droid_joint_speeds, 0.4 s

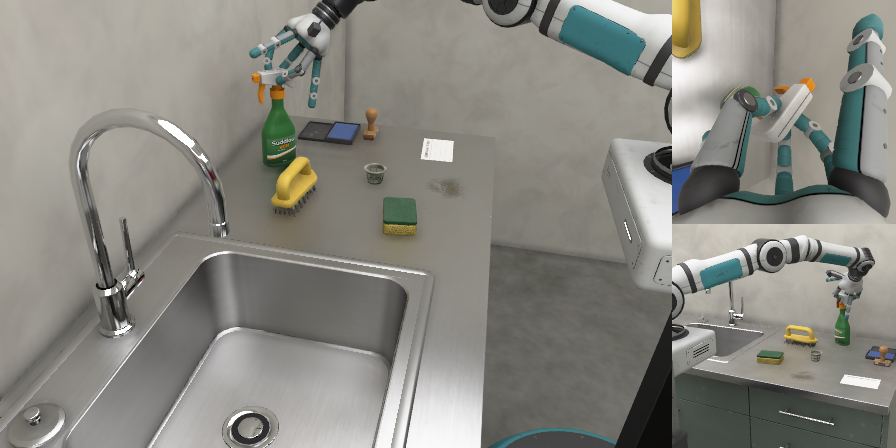R joints 34 68 33 46 69 -6, 823 -305 212, 55 44 -71, 71 -69 13, 21, tips 0 -18 146, 100 -33 140, 10 16 145, -10 16 145, -100 -33 140. Torso joints 777. Camera 396 866 607, 20 -82 -53, -97 -25 1

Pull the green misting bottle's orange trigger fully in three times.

[0.00, -0.03, 0.05, 0.01, -0.01, -0.01, 0.96, 0.000, 0.000, 0.000, 0.000, 0.000, 0.000, 0.003, -0.003, 0.002, -0.002, -0.001, 0.001, 0.000, 0.000, 0.000, 0.000]
